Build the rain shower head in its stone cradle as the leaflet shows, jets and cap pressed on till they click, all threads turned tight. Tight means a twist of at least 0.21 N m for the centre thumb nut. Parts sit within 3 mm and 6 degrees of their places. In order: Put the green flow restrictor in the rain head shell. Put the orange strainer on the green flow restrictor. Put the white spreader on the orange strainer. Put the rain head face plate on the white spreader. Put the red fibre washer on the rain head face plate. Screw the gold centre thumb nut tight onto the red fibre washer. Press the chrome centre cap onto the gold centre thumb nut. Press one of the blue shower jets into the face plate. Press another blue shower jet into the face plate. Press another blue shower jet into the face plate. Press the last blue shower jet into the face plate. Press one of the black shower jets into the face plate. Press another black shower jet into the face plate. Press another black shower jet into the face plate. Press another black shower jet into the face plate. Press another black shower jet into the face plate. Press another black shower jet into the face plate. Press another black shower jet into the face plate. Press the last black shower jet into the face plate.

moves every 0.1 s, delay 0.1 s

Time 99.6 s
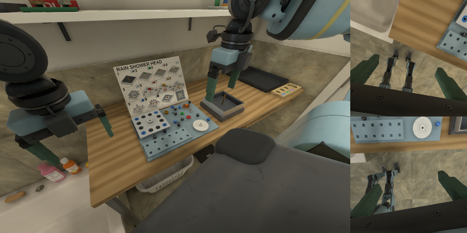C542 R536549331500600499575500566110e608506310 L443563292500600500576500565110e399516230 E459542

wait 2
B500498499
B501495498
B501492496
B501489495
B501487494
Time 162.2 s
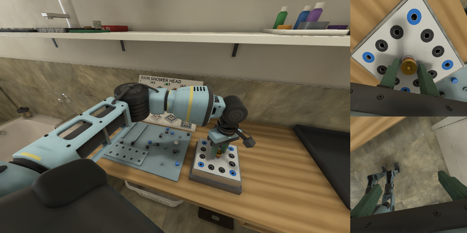C536 R610551221500600499585500447110e611508145 L544605329499600500410500456036e468544329 E532536

L500500500500446500500
L500500500500446500500e499498500
L500500500500445500500
L500500500500445500500
L500500500500445500500e501497499
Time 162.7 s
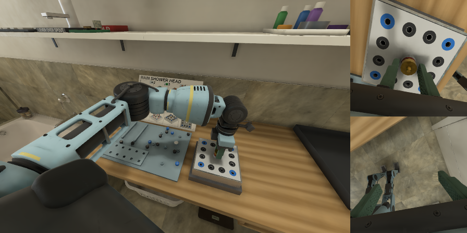C536 R610551221500600499585500447110e611508145 L544605329499600500491500400036e468543329 E532536

L500500500500445500500
L500499500500446500500
L499502500500446500500e501497500
L500500500500445500500
L500499500500445500500
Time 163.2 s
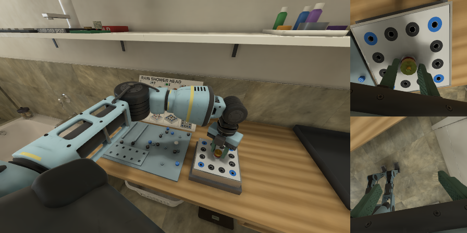C536 R610552221500600499585500447110e611508145 L544606329499600500586501449036e468542329 E532536

L500500500500446500500
L500500500500446500500e500497500
L500500500500445500500
L500500500500445500500
L500500500500446500500e500496500
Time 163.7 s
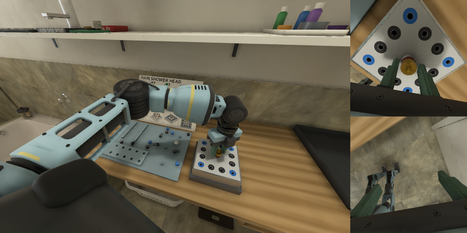C536 R610552221500600499585500447110e611508145 L544605329499600500593501538036e468541329 E532536

L500500500500449500500
L500500499500468500500
L500500500
L500500500500498500500
hold
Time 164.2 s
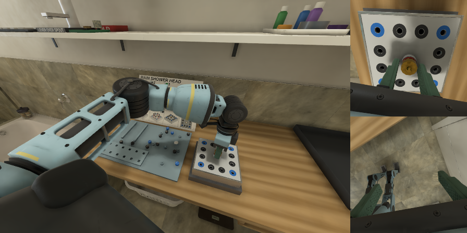C536 R610551221500600499585500447110e611508145 L544605328499600499548501588036e468540329 E532536

L500500500
L500500500500501500486
hold
hold
hold
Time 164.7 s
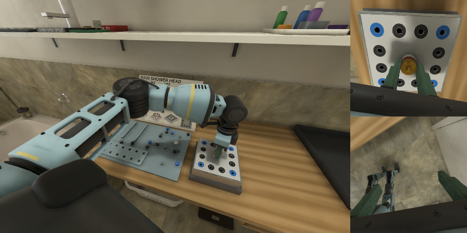C536 R610551221500600499585500447110e611508145 L544605328499600499548501588029e468540329 E532536

L500500500500503500500
L500500500500523500500
L500500500500544500500e499501500
L500500500500553500500
L500500500500555500500e500501500
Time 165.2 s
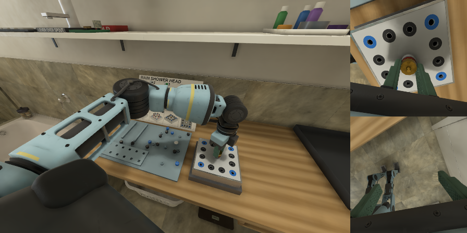C536 R610551221500600499585500447110e611508145 L544605329499600500580501560029e468540329 E532536

L500500500500556500500
L500500500500556500500
L500500500500556500500e500501500
L500500500500556500500
L500500500499556500500
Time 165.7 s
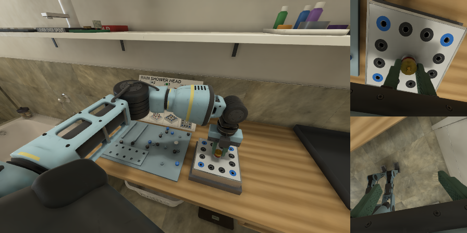C536 R610551221500600499585500447110e611508145 L544605329499600500592501461029e468542329 E532536

L500500500499556500500e500501500
L500500500500556500500
L501500500500556499500
L501500500499555500500e500501500
L500500500500555500500
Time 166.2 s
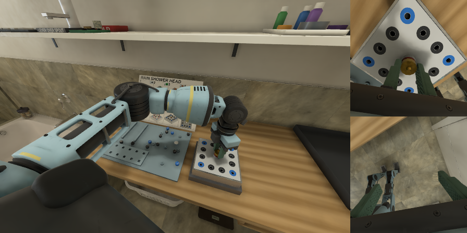C536 R610551221500600499585500447110e611508145 L544605329499600500513500401029e468543329 E532536

L500500500500556500500
L500500500499556500500e500501500
L500500500499556500500
L500500500500555500500
L500500500500555500500e500500500
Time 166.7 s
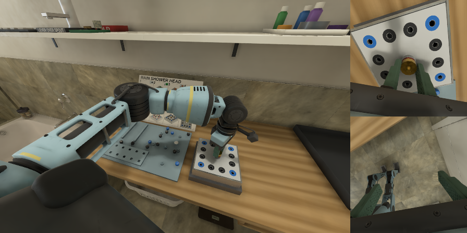C536 R610551221500600499585500447110e611508145 L544605329499600500421499438029e468544329 E532536

L500501500499556500500
L500501500500556500500
L500501500500556500500e500500500
L500501500500556500500
L500501500500554500500
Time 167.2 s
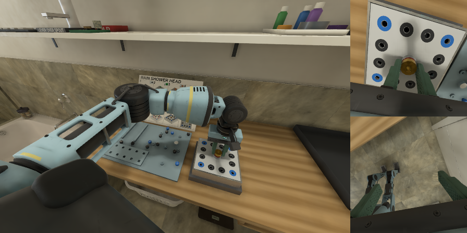C536 R610551221500600499585500447110e611508145 L544605329499600500407499537029e468544329 E532536

L500500500500544500500
L500500500500533500500e500499500
L500500500500523500500
L500500500500516500510
L500500500500508500507
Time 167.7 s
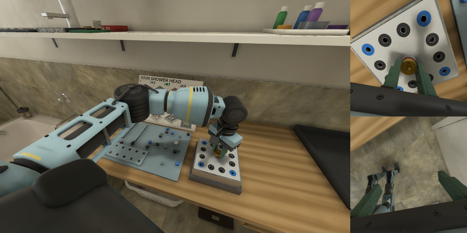C536 R610551221500600499585500447110e611508145 L544605329499600500449499586029e467545329 E532536

L500500500500503500500
hold
L500500500500496500500
L500500500500477500500
L500500500500456500500e500498500
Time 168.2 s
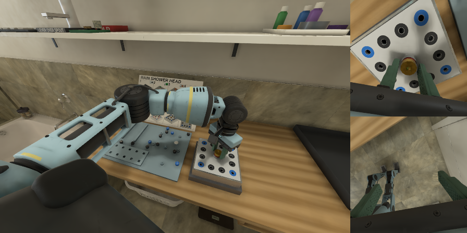C536 R610551221500600499585500447110e611508145 L544606329499600500448499586036e467545329 E532536

L500500500500446500500
L500500500500445500500e500497500
L500500500500445500500
L500500500500445500500
L500501500500444500500e502499499
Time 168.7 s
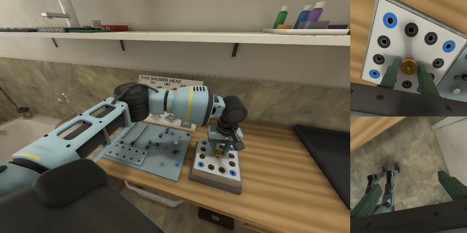C536 R610551221500600499585500447110e611508145 L544605329499600500400499504036e467544329 E532536

L500500500500444500500
L500499500500445500500
L499502500500445501500e501499500
L500500500500444500500
L501499500500444500500e500497500
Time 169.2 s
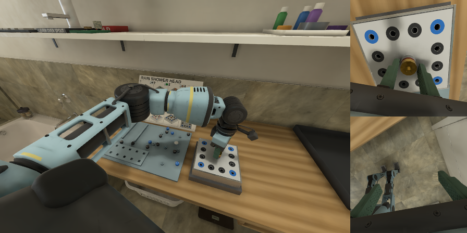C536 R610552221500600499585500447110e611508145 L544606329499600500446499416036e468544329 E532536

L500500500500445500500
L500500500500445500500
L500500500500445500500e500497500
L500500500500445500500
L500500500500445500500
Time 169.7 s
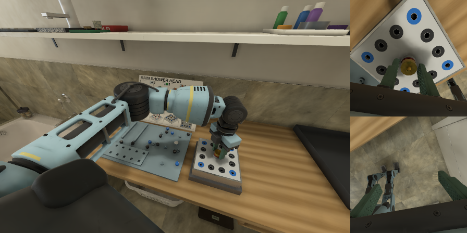C536 R610551221500600499585500447110e611508145 L544606329499600500545500411036e468543329 E532536

L500500500500444500500e500497500
L500500500500444500500
L500499500500445500500
L500500500500445500500e501497499
L500500500500445500500
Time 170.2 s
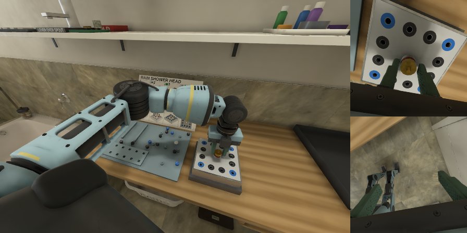C536 R610551221500600499585500447110e611508145 L544605329499600500600501493036e468542329 E532536

L500500500500445500500
L500502500500444500500e501498500
L500500500500444500500
L500499499500449500500
L500499500500468500500
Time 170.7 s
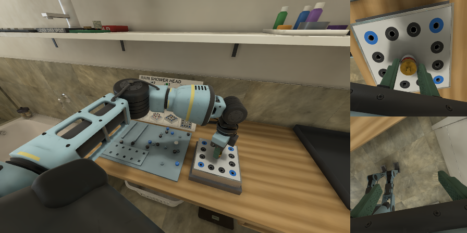C536 R610552221500600499585500447110e611508145 L544606329499600500550501586036e468541329 E532536

L500500500500488500500
hold
hold
L500500500500500500487
hold
hold
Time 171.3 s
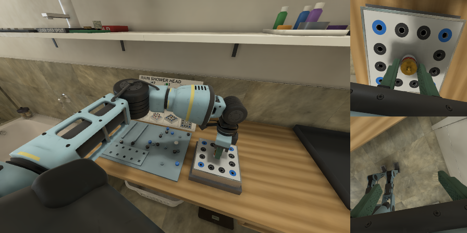C536 R610551221500600499585500447110e611508145 L544606329499600500541501591029e468541329 E532536

hold
L500500500500504500500
L500500500500524500493e501498500
L500500500500544500500
L500500500500553500500
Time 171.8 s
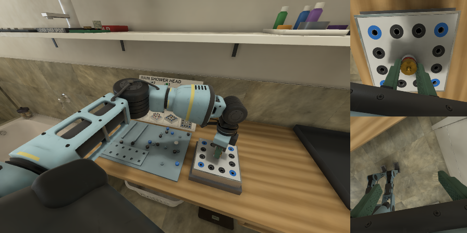C536 R610551221500600499585500447110e611508145 L544606329499600500561501579029e468540329 E532536

L500500500500556500500e500501500
L500500500500556500500
L500500500500555500500
L500500500500555500500e500502500
L500500500500556500500
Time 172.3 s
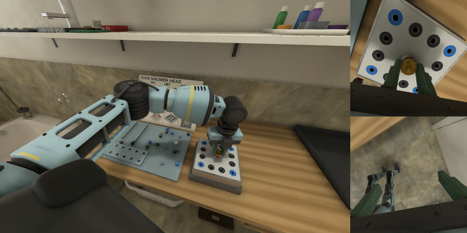C536 R610551221500600499585500447110e611508145 L544606328499600500599501488029e468542329 E532536

L500500500500556500500
L500500500500556500500e500501500
L500500500499556500500
L501500500499555500500
L501500500500556500500e501500500
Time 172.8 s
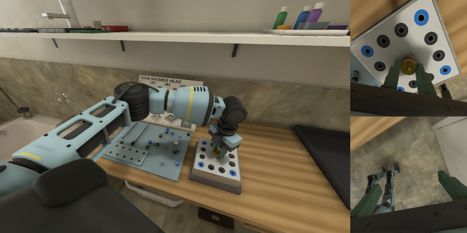C536 R610552221500600499585500447110e611508145 L544606329499600500540500408029e468543329 E532536

L501500500500556500500
L501500500500556500500
L500500500499556500500e499501500
L500500500499556500500
L500500500499556500500
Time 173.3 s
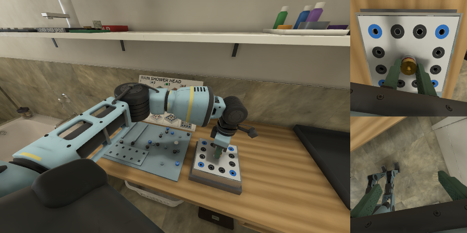C536 R610551221500600499585500447110e611508145 L544606329499600500441499419029e468544329 E532536

L501500500499555500500e500500500
L501500500500555500500
L500500500500556500500
L500500500500556500500e499500500
L500500500499556500500
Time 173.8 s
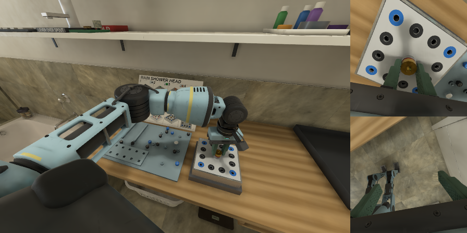C536 R610551221500600499585500447110e611508145 L544606329499600500401499510029e468545329 E532536

L500500500499554500500
L500500500500544500500e500500500
L500500500500532499500
L500500500500523499500
L500500500500516500510
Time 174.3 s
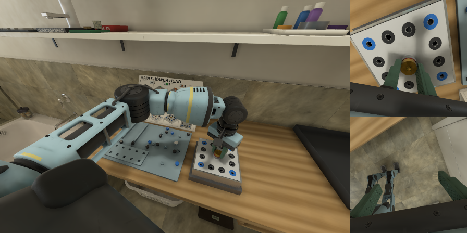C536 R610551221500600499585500447110e611508145 L544606329499600500441499581029e467545330 E532536

L500500500500509500507
hold
hold
L500500500500496500500
L500500500500477500500
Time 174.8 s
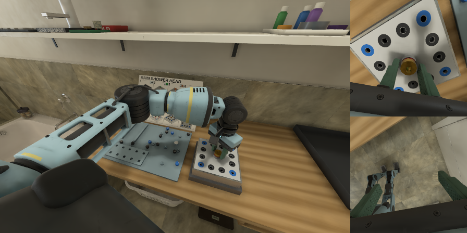C536 R610551221500600499585500447110e611508145 L544606329499600500446499584036e468545329 E532536

L500500500500457500500e500497500
L500500500500447500500
L500500500500446500500
L500500500500446500500e500498500
L500500500500446500500
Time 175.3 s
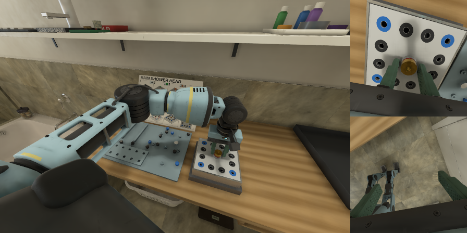C536 R610551221500600499585500447110e611508145 L544606329499600500402499519036e467545329 E532536

L500500500500445500500
L500501500500446500500e502498499
L500500500500446500500
L500499500500445500500
L500501500500445500500e501499500
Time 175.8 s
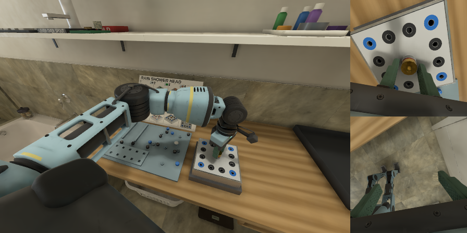C536 R610552221500600499585500447110e611508145 L544606329499600500432500426036e468544330 E532536

L500500500500446500500
L500500500500446500500
L500500500500445500500e501498500
L500499500500446500500
L500500500500446500500
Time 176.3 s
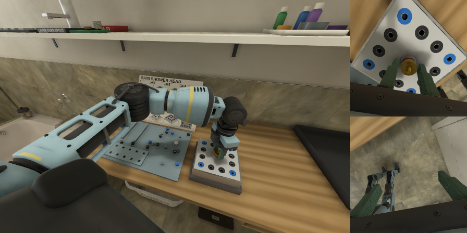C536 R610552221500600499585500447110e611508145 L544606329499600500537500407036e468543329 E532536

L500500500500446500500e501497500
L500500500500446500500
L500500500500445500500
L500500500500445500500e501496499
L500500500500446500500
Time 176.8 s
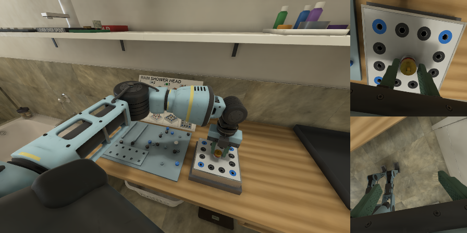C536 R610551221500600499585500447110e611508145 L544606329499600500596501473036e468542329 E532536

L500499500500446500500
L500502500500446500500
L500500500500446500500e500496500
L500500500500446500500
L500499500500449500500
